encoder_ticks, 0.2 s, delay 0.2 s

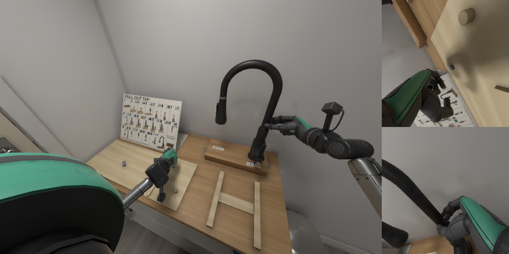R joints 43 19 -31 92 47 -44 65, 630 17 1033, 15 90 -40, 99 -16 1, 19, tips 20 29 124, 22 64 125, 6 62 124, -10 41 61, -22 40 56. L joints -24 28 4 131 -21 -61 -33, 387 414 854, 25 89 -39, -87 38 31, 14, tips 17 -26 106, 17 -68 107, 6 -44 75, -10 -40 66, -21 -39 60. Torso joints 270. Base. Head 32 31. Camera 118 47 1339, 67 46 -59, 53 -84 -5
2541,2262,1693,3092,2578,1550,2785,19,20,29,124,22,64,125,6,62,124,-10,41,61,-22,40,56,1771,2365,2097,3542,1806,1355,1675,14,17,-26,106,17,-68,107,6,-44,75,-10,-40,66,-21,-39,60,270,0,0,2048,2417,2405

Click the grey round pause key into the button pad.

2545,2254,1689,3086,2569,1551,2788,4,22,40,122,23,59,124,6,59,123,-10,41,62,-21,40,55,1851,2260,2235,3550,2105,1247,1775,15,17,-26,106,17,-67,108,7,-44,74,-10,-40,67,-21,-39,59,270,0,0,2048,2417,2405
